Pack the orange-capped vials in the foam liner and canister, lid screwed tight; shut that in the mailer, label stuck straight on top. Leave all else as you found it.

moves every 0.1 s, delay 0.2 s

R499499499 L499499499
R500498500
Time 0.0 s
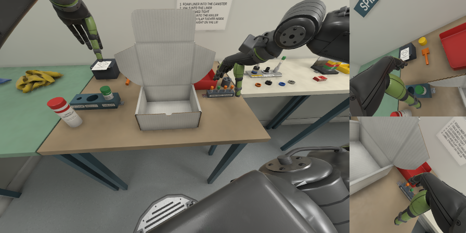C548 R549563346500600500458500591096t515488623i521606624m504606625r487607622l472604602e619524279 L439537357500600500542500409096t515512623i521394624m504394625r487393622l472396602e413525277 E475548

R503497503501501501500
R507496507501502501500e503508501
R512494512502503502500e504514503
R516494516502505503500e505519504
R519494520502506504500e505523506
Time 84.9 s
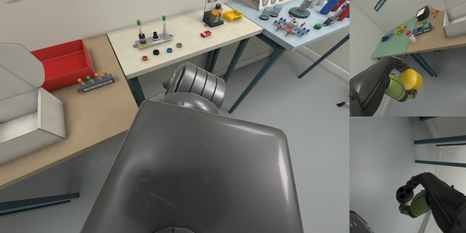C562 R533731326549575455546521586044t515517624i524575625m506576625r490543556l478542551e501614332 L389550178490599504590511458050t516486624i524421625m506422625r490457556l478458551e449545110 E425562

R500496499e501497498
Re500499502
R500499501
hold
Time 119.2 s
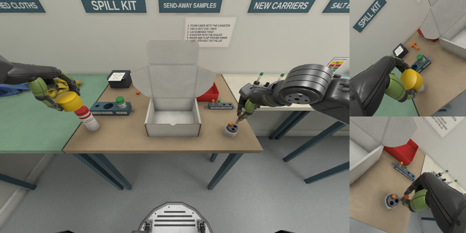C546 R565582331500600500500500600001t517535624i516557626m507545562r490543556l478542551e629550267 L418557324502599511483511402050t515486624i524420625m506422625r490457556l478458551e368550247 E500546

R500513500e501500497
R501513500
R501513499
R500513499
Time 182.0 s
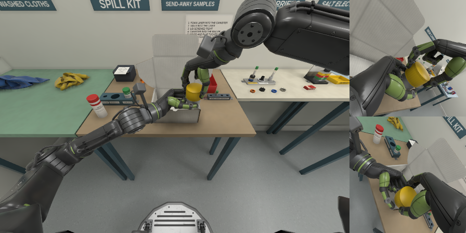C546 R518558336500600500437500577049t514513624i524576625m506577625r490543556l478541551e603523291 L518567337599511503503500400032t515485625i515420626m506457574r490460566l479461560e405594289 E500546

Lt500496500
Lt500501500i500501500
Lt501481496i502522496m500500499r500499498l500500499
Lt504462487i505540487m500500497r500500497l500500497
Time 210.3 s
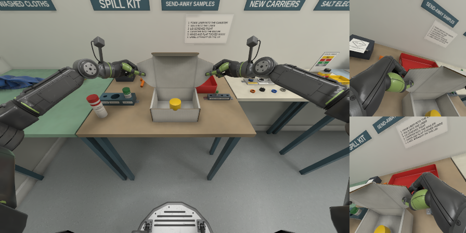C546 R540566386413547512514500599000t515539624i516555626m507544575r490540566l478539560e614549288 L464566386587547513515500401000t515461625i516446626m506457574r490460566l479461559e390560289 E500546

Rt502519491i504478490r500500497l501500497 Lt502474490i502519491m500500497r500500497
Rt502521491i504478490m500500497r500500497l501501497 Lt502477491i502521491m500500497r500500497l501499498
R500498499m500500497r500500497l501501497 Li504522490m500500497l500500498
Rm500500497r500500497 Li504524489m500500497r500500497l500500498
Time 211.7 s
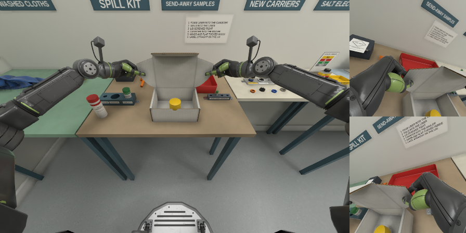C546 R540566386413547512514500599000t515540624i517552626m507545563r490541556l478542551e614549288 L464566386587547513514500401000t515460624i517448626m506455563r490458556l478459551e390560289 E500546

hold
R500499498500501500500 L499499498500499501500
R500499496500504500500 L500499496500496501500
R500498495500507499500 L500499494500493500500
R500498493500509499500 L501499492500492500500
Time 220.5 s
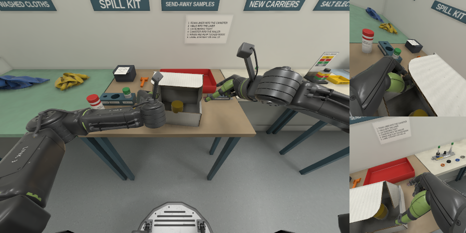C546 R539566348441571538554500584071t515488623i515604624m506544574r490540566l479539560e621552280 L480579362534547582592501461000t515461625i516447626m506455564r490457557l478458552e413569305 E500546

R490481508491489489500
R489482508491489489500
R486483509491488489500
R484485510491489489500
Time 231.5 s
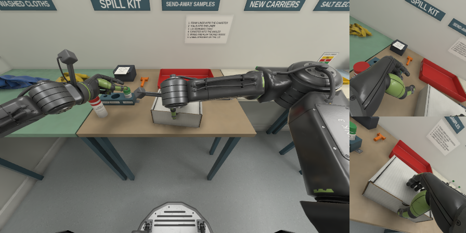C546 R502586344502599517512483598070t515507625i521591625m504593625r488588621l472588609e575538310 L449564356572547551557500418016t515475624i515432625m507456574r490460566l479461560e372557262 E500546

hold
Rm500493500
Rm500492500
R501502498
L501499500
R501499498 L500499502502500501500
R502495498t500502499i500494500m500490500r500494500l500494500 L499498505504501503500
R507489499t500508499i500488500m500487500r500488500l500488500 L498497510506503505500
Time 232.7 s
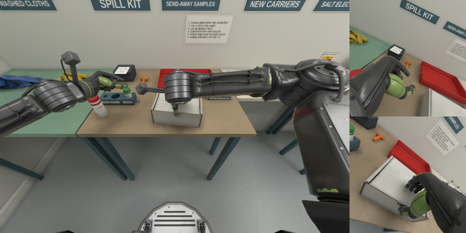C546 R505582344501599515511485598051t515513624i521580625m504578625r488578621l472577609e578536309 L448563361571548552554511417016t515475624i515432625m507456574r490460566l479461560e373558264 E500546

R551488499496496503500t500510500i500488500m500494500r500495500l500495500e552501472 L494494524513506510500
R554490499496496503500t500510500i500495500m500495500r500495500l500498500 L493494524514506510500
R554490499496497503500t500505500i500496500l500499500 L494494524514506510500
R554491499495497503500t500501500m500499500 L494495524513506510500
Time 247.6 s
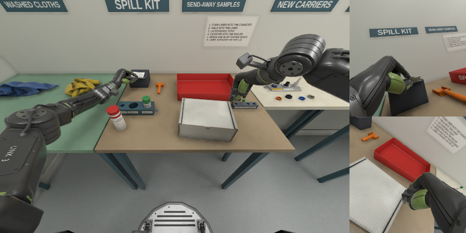C546 R558573343489599499499500600000t514540624i522549625m504550625r488551622l473553609e624542274 L445586414565543563500583444000t517458622i517448625m506455563r490457556l478458551e406564301 E500546

L522468481t502497499i501508497e480487486
L526467477e481491486
L528468476t502493498i502510496
L528470476500500500500t502490497i502512495
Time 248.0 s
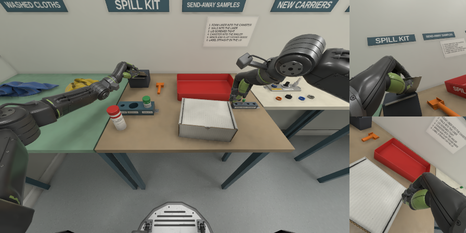C546 R558572343489599500499500600000t514540624i522549625m504550625r488551622l473553609e624542274 L452573408565543563500583444000t517459623i517448625m506455563r490457556l478458551e397559296 E500546

L527476477t502488496i502514494e493512492
L525483478500501500500t502486494i503517492e496496497
L525487480t502490496i502513494e497478499
L528490477501501500500t502495498i502509496l500500499e499473502
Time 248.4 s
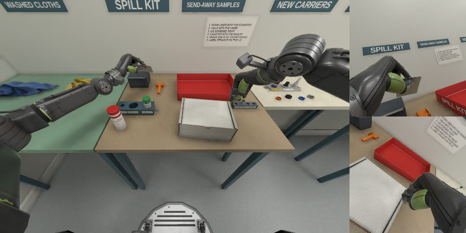C546 R558572343489599500499500600000t514540624i522549625m504550625r488551622l473553609e624542274 L464562397565543563500583444000t517459623i517448625m506455563r490457556l478458551e391562291 E500546

Re500503501 L534494471t501496499i501508497e501476502
L538499467499501500500
L540501466499502500500t501493498i501509497l501500500
L540504465500503500500t502490496i502512495
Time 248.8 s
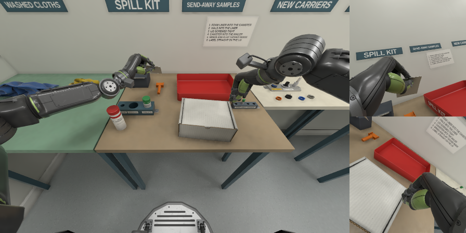C546 R558573343489599500499500600000t514540624i522549625m504550625r488551622l473553609e624542274 L478559386566543562499583444000t517459623i517449625m506455563r490457556l478458550e391552291 E500546

L540503465500503500500t501494498i501507497
L541503466
L541502466500502500500
L540502465500503500500i501508497e522494515
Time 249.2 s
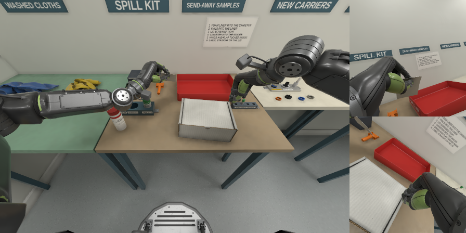C546 R558573343489599499499500600000t514540624i522549625m504550625r488551622l473553609e624543274 L496561371568543559497582444000t517459623i517448625m506455562r490457556l478458550e395547295 E500546

L540503465500503500500
L540503465500502500500
L540502466500502500500
L537502468500502500500e531508516
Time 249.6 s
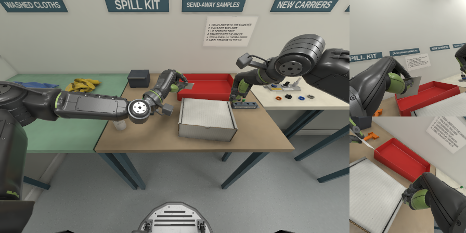C546 R558572343489599500499500600000t514540624i522549625m504550625r488551622l473553609e623542274 L514563355570544557494582444000t517459623i517448625m506455562r490457556l478458550e404544302 E500546

L532502472500502500500e529508513
Re500497499 L523502479500502500500e523504509
R499498499 L515501485
L507499491
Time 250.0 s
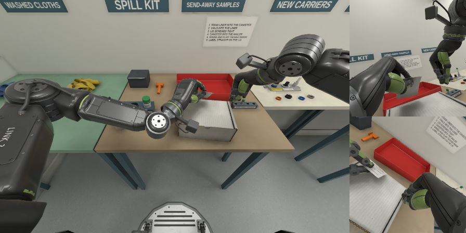C546 R558573343489599500499500600000t514540624i522549625m504550625r488551622l473553609e623542274 L528564344571544555493582444000t517459623i517448625m506455562r490457556l478458550e418547309 E500546

hold
hold
L499499500
Lt500495499
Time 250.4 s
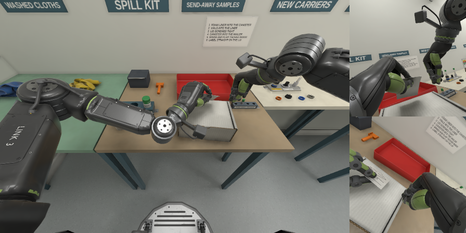C546 R558572344489599500499500600000t514540624i522549625m504550625r488551622l473553609e623541274 L533565340571544554492582444000t517459623i517448625m506455562r490457556l478458550e422547310 E500546

hold
hold
hold
L499499499
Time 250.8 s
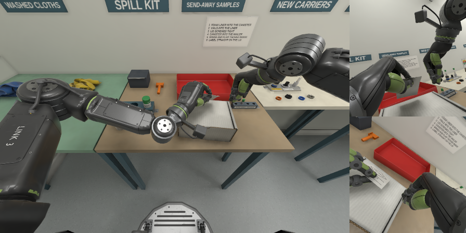C546 R558572344489599500499500600000t514540624i522549625m504550625r488551622l473553609e623541274 L533565340571544554492582444000t517459624i517448625m506455562r490457556l478458550e422547310 E500546

L501502499
L502507498
L502512498501500499500
L503516499
L502519498
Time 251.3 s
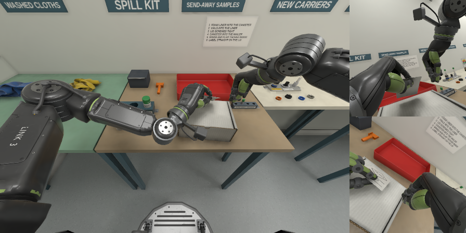C546 R558572344489599500499500600000t514540624i522549625m504550625r488551622l473553609e623541274 L533567340572544554492582444000t517459624i517448625m506455562r490457556l478458550e423549311 E500546

L501520497
L500518496
L499515495e505510500
L499512494e503507500
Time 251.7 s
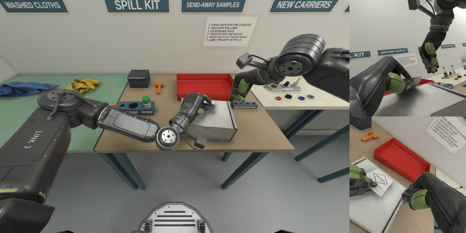C546 R558572343489599500499500600000t514540624i522549625m504550625r488551622l473553609e623541274 L535576339572543555493583444000t517459624i517448625m506455562r490457556l478458550e425556311 E500546

L499508495e502506500
L499505496e501505500
L499503497e501503500
Le500501500
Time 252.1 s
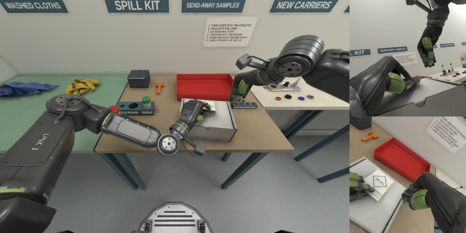C546 R558573343489599499499500600000t514540624i522549625m504550625r488551622l473553609e623541274 L535581337572543555493583444000t517459624i517448625m506455562r490457556l478458550e426560311 E500546

hold
hold
Lt499495498
hold
L498499499
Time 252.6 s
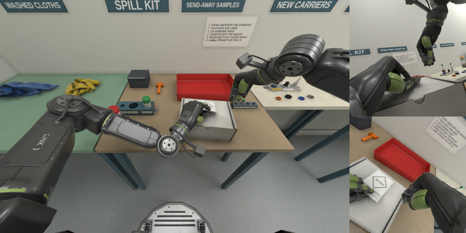C546 R558573344489599500499500600000t514540624i522549625m504550625r488551622l473553609e623541274 L535582337572543555493583444000t517459624i517448625m506455562r490457556l478458550e426560311 E500546

hold
hold
hold
hold
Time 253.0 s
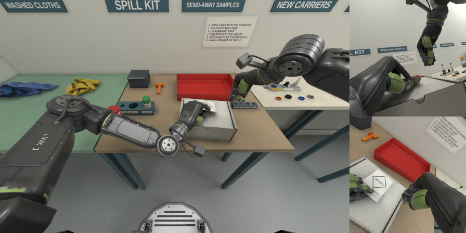C546 R558573343489599500499500600000t514540624i522549625m504550625r488551622l473553609e623541274 L534582337572543555493583444000t516459624i517448625m506455562r490457556l478458550e426560311 E500546

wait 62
R494501501 L499499498
R487503503 L499499497500499500500
R479506506 L499499496500498500500
R472509509 L499499495500497499500
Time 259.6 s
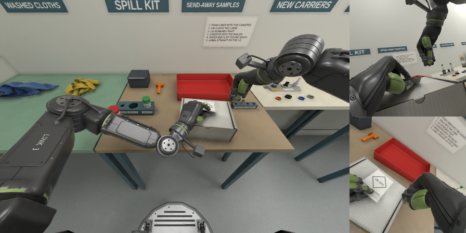C546 R557573344489599500499500600000t514540624i522549625m504550625r488551622l473553609e623541275 L534582337572543555493583444000t516459623i517448625m506455562r490457556l478458550e426560311 E500546

R469511510501499499500 L499499495500497499500
R470511510
R476512507 L500498498
R483512504
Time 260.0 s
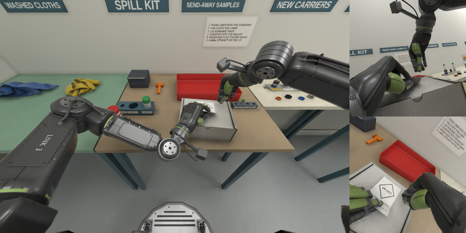C546 R547577348490599500498500600000t514540624i522549625m504550625r488551622l473553609e617541284 L534582335570543557495583444000t516459624i517448625m506455562r490457556l478458550e428562311 E500546

R489512501
R494512500
R496509499
R497507499t500504498e499500501 L499499499t499496499i501506498
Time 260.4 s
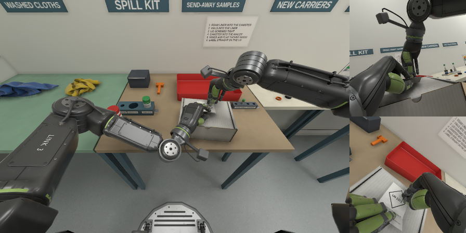C546 R539582350490600500498500600000t514540624i522549625m504550625r488551622l473553609e612543290 L534582335570543558496583444000t516459624i517448625m506455562r490457556l478458550e429562311 E500546

R498507499t502511496i499498499m500499500 Lt500499499i500502499
Rt503520492i499493496m500497499 L499499500t501501500i500499500
Rt504523491i499492496 Lt501503500i500497500
Ri499493496 Lt500505500i499495500
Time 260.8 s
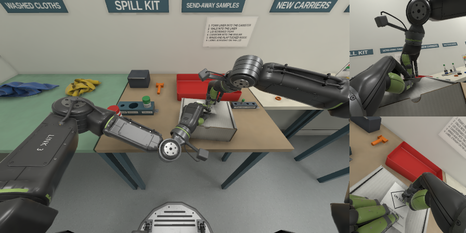C546 R538584351490599501498499600000t513539624i522548625m504548624r488551622l473553609e611543291 L534582335570543558496583444000t515460624i517448625m506455562r490457556l478458550e428562312 E500546

Rm501497499 Lt500508500i499492500m500502504r500502504l501502502
Rt504519492i498494497 Lt500508501m500503505l500502505
Rt504520492i498493497 Lt500507501m500501505r500502507l500501504
Rt504521492i498493496 Lt500505501m500500503r500500504l500501506
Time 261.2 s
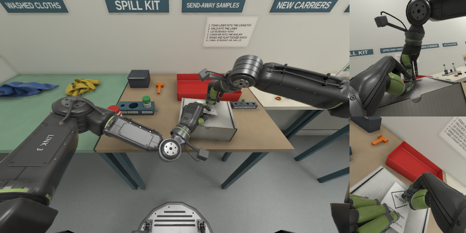C546 R538584351490599501498499600000t513542623i522546624m504548624r488551622l473553609e611543291 L534581335570543558496583444001t515465623i516443625m507455563r490457556l479459551e429562312 E500546

L499498499m500500502r500500502
Rt504518493i499493497m500498499 L499497499m500500502r500500502l501501504
L499497499m500500502r500500502
L499497498t502501501m500500502r500500502
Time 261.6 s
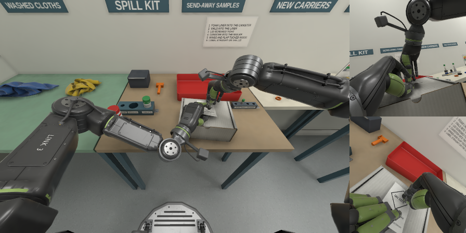C546 R538584351490599501498499600000t512542624i520547624m504548624r488551622l473553609e611543291 L535581335570543558496583444008t514470624i516439625m507457569r490459563l478461558e429562312 E500546

L498497494t502500500m500500502r500500502
L497497490t503499500m500500502
L496497485m500500502r500501501
L494497481500501500500t505499500m500500502e498498500
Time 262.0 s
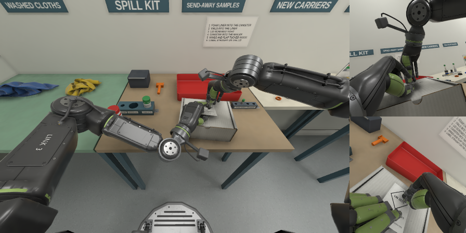C546 R538584351490599501498499600000t512542624i520547624m504548624r488551622l473553609e611543291 L534581335570543558496583444009t513472625i516439625m507457571r490459565l479461560e428561312 E500546

L489499476500504500500t505499500e491497498
L483502476500506500500t500497500m499499501
Rt504519492 L478506475500509500500
L475509473500511500500
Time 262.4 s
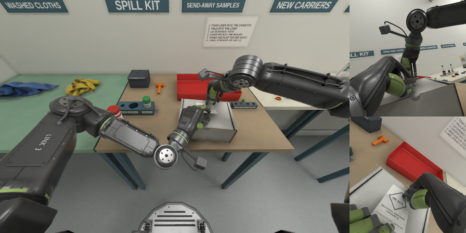C546 R538584351490599501498499600000t513542624i520547624m504548624r488551622l473553609e611543291 L532580327571543556494583444008t517470625i516439625m507457573r490460566l479461560e427561312 E500546

Rm500497499 L478515477500511500500
R501507498t505520492i500492496 L483521485500510500500t499500500e475504488
R501507495 L491522496500507500500
R500507490t504515495i499495498 L497520505500504500500
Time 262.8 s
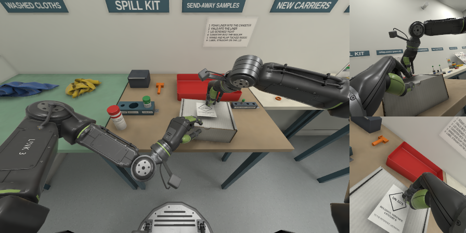C546 R538584351490599501498499600000t512542624i520547624m504549624r488551622l473553609e611543291 L522584316578542545486583446005t516468625i516439625m506456574r490460566l479461560e413563307 E500546

R499507483t504513495m501497500 L500513507500502500500
R498507477t504510496i499497498m501498500 L501505507
R498507476t504511496 L501502506
R498508476t504513495i499494497m500497499 Ll499499501
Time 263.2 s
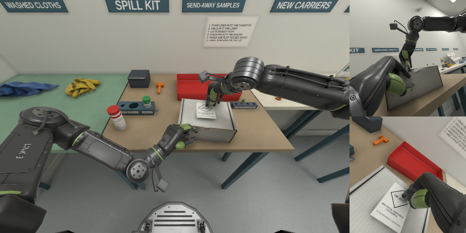C546 R538584348490599502498498600000t512544623i521548625m504549624r488551622l473553609e612543290 L520592315582542540483583448005t515468625i516439625m506456574r490460566l479462559e409565304 E500546

R498507477t504515494m500496499
R497507477i499494497
R497505478t505518493i499492496
R497502482
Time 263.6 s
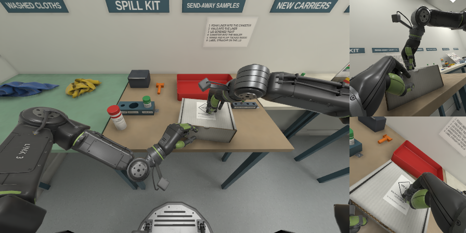C546 R537584338490599502498498600000t512543623i521548625m504550624r488551622l473553609e614543288 L520593316581542540483583448005t515468625i516439625m506456574r490460566l479461560e409565304 E500546

R495495494t505516494i499493497e497493502
R492488509t505515494i500494497m501496499
R489488527t505512496i500495498m501497499
R487493540t504511496i500496498 Lr500499501
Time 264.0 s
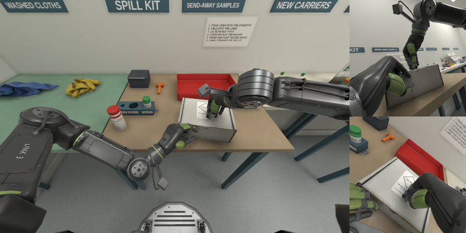C546 R535584332490600501498499600000t512543624i520547624m504550625r488551622l473553609e614542287 L520593317581542540482583447005t515468625i516439625m506456574r490460566l478461560e409565304 E500546

R488499540t504507498i500498499m500498499
R491504533
R494509517e491503508
R497512502t503505499i499500500m500499500e498503502
